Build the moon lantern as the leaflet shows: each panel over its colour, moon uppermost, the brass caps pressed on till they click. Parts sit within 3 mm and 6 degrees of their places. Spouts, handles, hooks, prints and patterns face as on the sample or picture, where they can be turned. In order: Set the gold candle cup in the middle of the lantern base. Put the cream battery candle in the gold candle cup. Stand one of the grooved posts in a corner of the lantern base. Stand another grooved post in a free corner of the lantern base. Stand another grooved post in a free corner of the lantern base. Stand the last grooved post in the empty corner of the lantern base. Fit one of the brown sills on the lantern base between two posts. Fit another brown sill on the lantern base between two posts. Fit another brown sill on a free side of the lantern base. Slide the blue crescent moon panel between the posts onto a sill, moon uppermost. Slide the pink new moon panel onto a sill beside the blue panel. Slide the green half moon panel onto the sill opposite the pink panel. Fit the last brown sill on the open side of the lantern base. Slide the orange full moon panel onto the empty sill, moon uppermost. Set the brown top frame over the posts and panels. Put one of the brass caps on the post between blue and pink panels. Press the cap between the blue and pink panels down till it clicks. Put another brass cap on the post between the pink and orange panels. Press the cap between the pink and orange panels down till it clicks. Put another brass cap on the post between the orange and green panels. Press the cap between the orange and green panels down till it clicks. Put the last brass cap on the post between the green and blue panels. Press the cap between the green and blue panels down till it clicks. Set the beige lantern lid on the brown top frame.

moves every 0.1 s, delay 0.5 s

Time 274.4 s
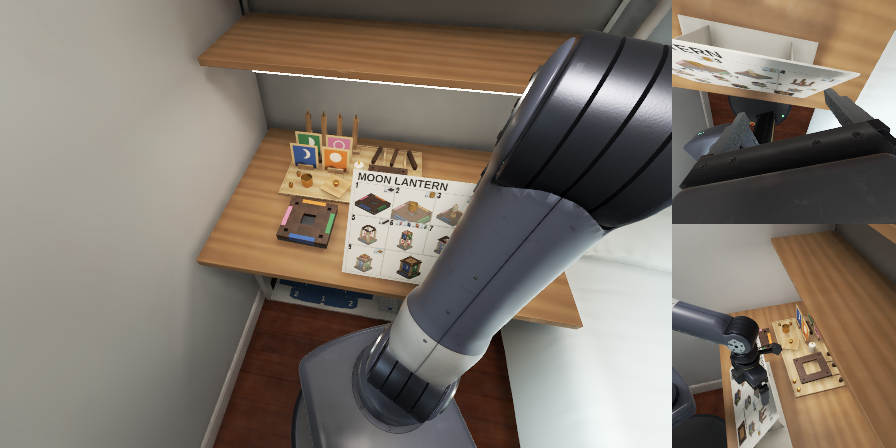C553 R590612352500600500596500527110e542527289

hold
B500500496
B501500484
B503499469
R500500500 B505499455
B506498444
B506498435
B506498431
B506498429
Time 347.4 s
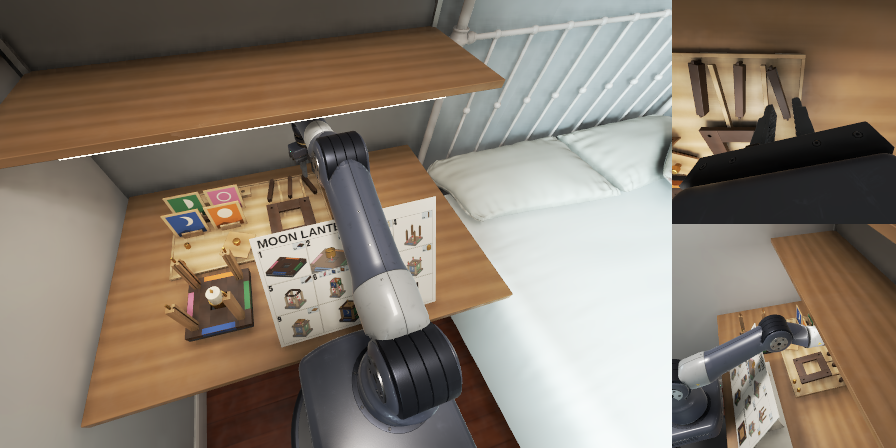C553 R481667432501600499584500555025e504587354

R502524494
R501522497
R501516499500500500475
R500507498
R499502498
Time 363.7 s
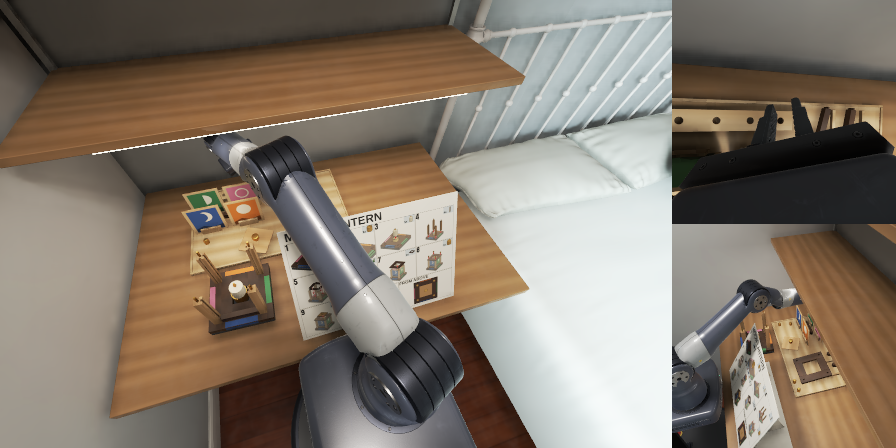C553 R433660431503586551582469549024e479580338

R522505492487513505500
R521503492487512505500
R519502492488511505500
R516501492490510504500
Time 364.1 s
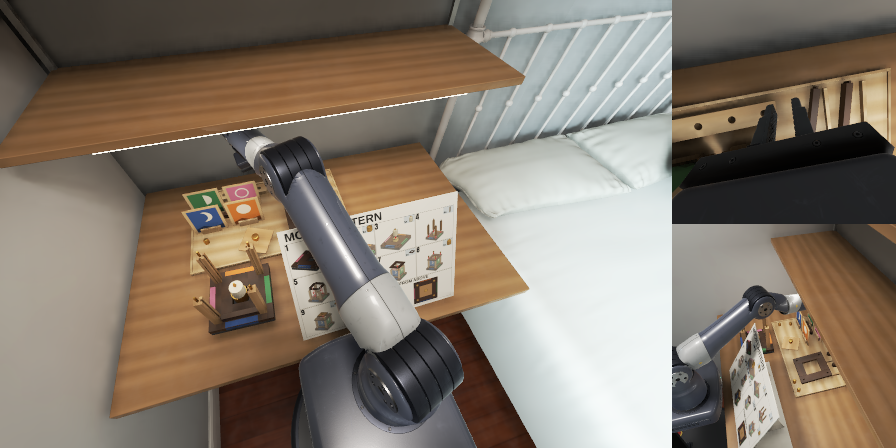C553 R443664431507593536591480535024e483583343

R511500493492507503500
R508500495494505503500
R505500498
hold
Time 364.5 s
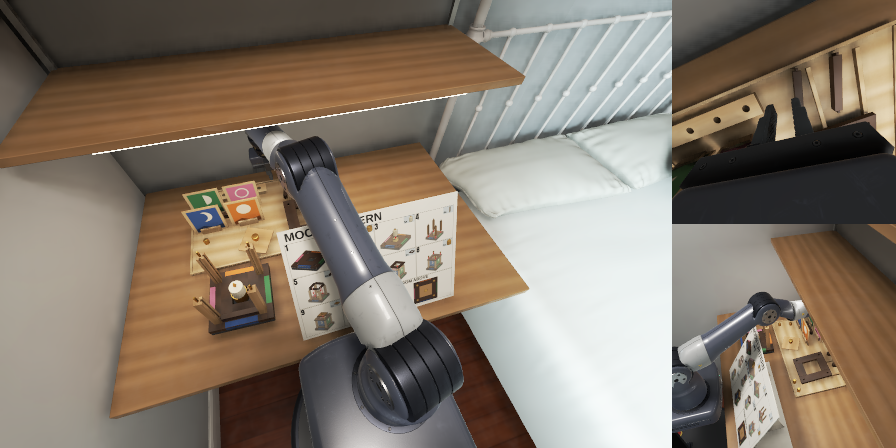C553 R454667427504599514598494517024e489586347

hold
R501505499500501499500
R502513500
R501520500500501499500
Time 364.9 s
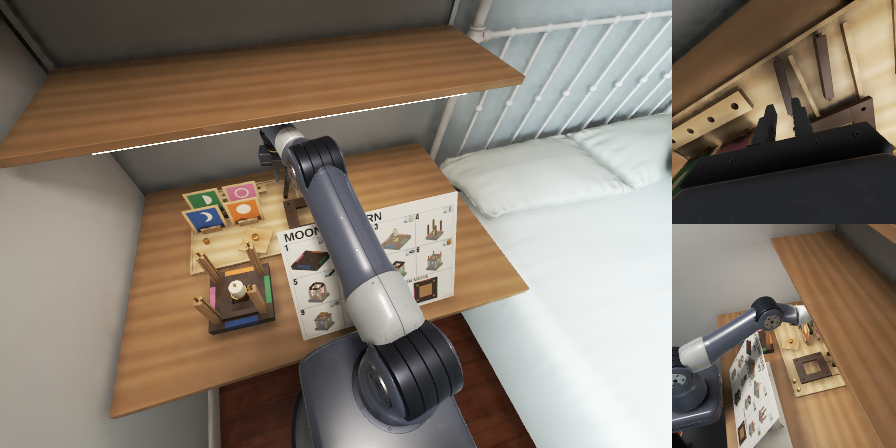C553 R459667425499600501600501505024e493588350

R502523499
R501520499500501500500
R501515499
R501507499
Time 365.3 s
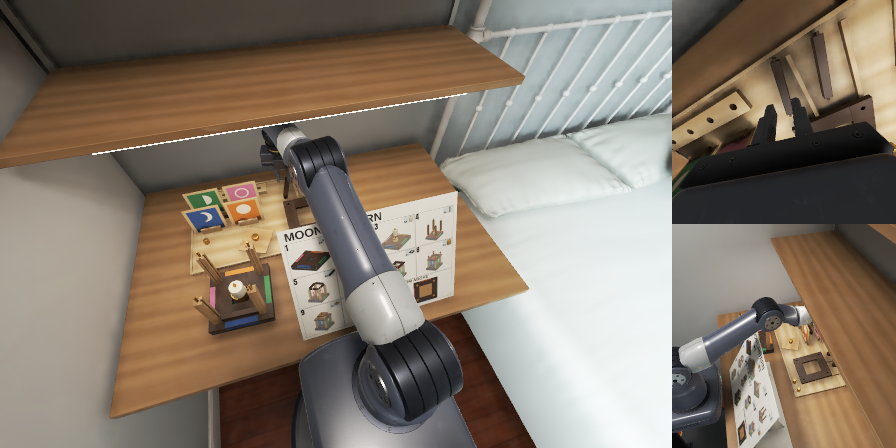C553 R459668425499600500600501504024e493588350

hold
hold
R500499500500500500476
hold
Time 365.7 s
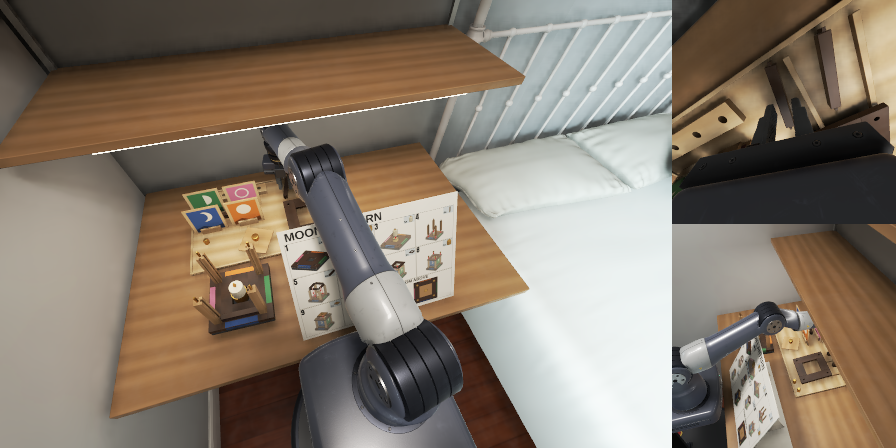C553 R459678425500600500600500503024e492594351

R501499499
hold
hold
hold
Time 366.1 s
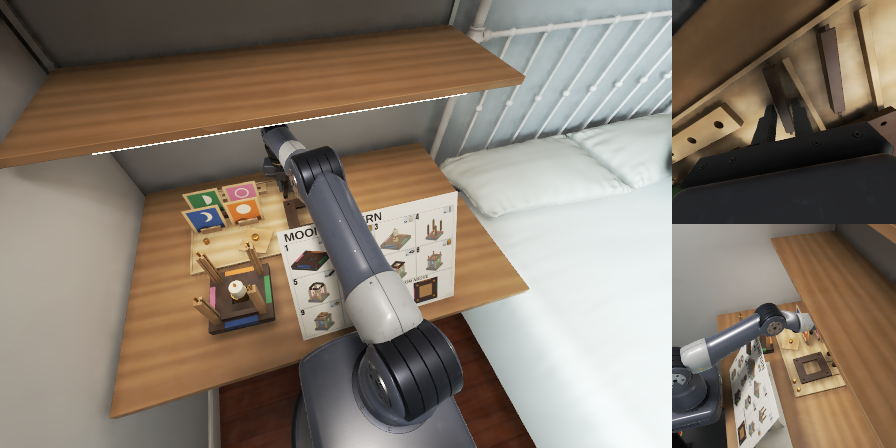C553 R459680425500600500600500503023e492595352

R501491499
R500482499
R500479499501499499500
R499482497501497498500
R498486492502495497500
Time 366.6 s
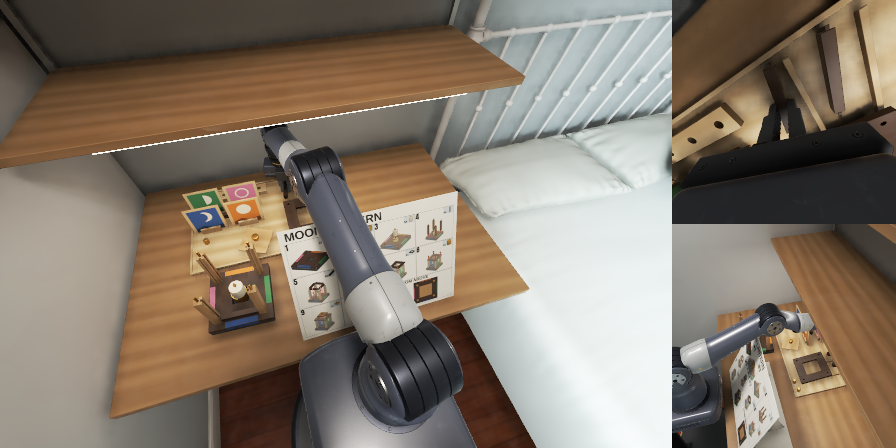C553 R459680425500600500600500503013e492595352

R496490487502494496500
R494496477502494496500
R494499470502493496500
R497498466502493496500
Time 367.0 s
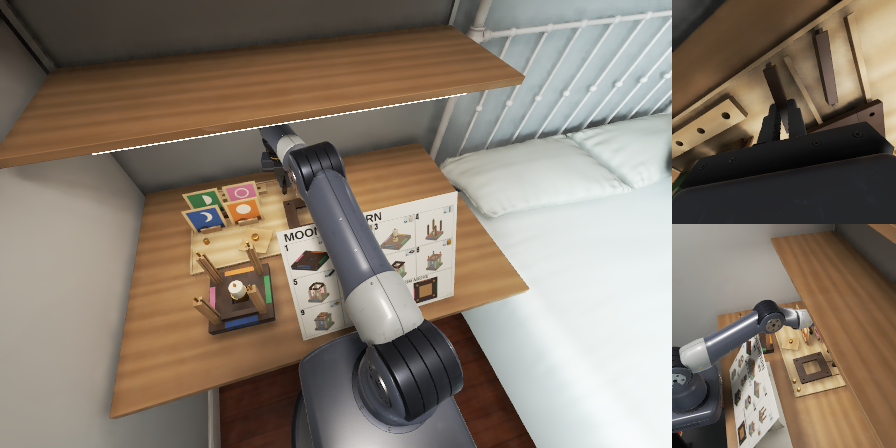C553 R459673425501600501600499504013e492591351

R501498465501493496500
R505492461502491494500
R506486458504490493500
R504482460505490493500
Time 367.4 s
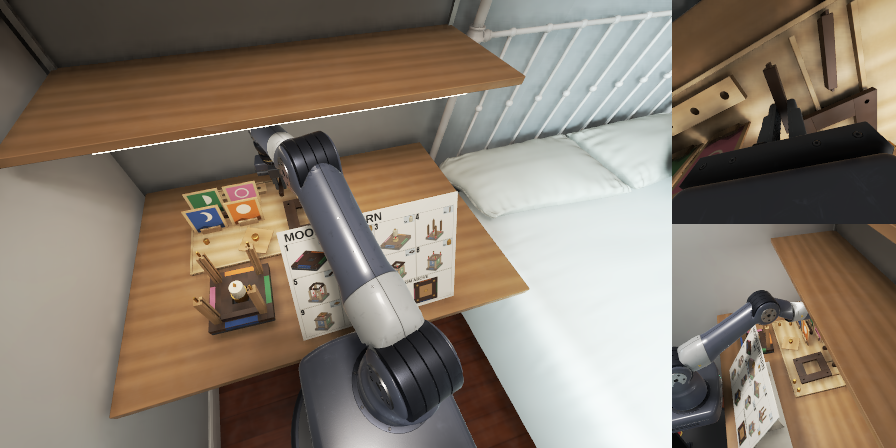C553 R457670417507600504599493513013e490583346

R502481465505491493500
R497476466507494494500
R492471467508497496500
R488468465508499499500
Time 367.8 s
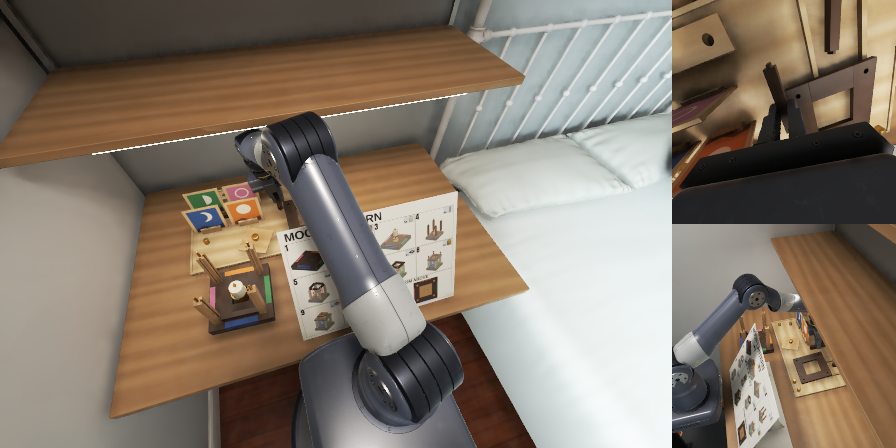C553 R457668401514599509596484525013e488568337

R486468464507500501500
R484468462506501502500
R484471462505502503500
R484475461503503505500
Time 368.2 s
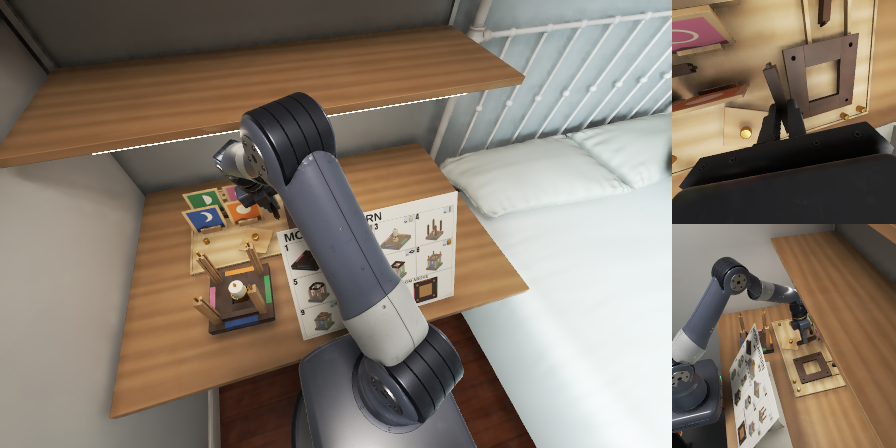C553 R456659385521595521590473533013e487554323

R485480460500504506500
R486486456495504506500
R486492452490504507500
R486495449487504508500
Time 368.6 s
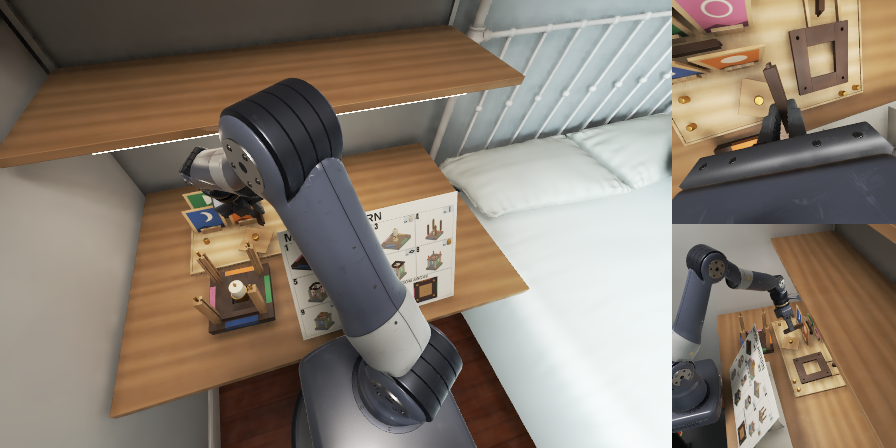C553 R449645370520593531591470530013e488543308

R486495448486503507500
R488496452486502506500
R490496458487501506500
R493496468490501505500
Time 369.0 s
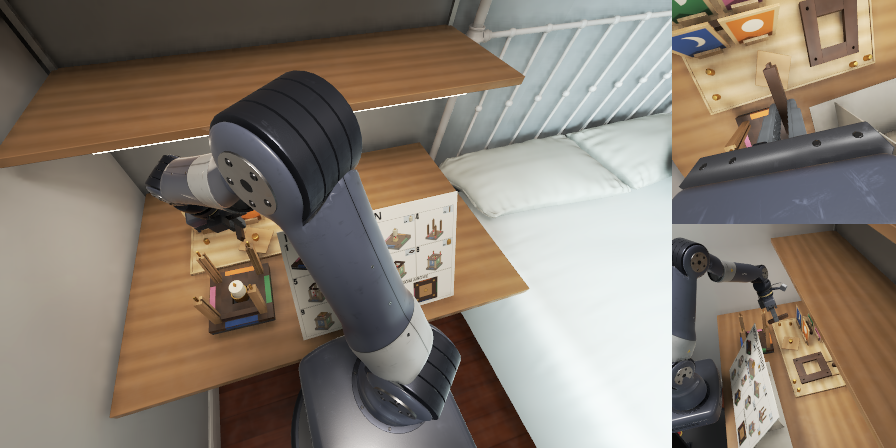C553 R442638352514595528594479525013e492536297

R496497478494501503500
R498499489
R500499497499500501500
hold
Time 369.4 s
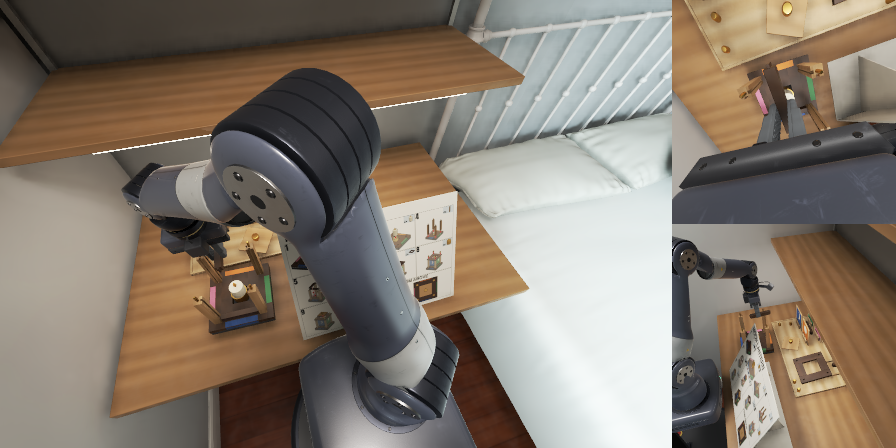C553 R436636330504600508597494524013e495533291

hold
R492500498499499500500
R484501496
R483502496500499501500
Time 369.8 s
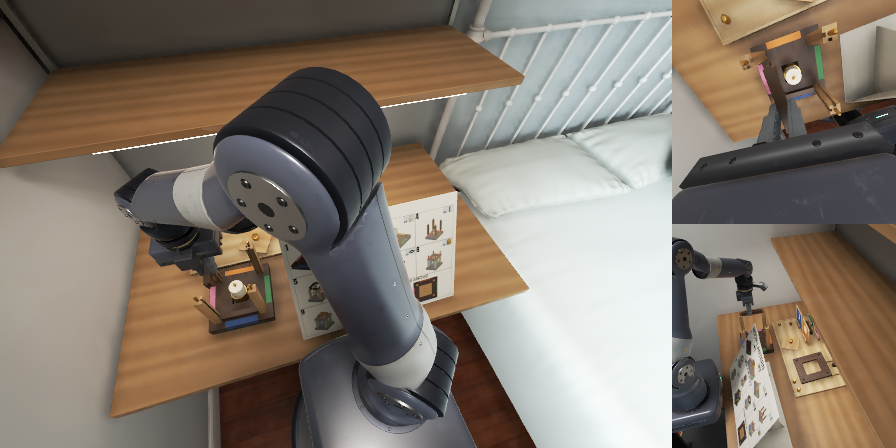C553 R434635322501600501597499523013e497532289

R487502496501500501500
R492505497
R496508499
R499511500
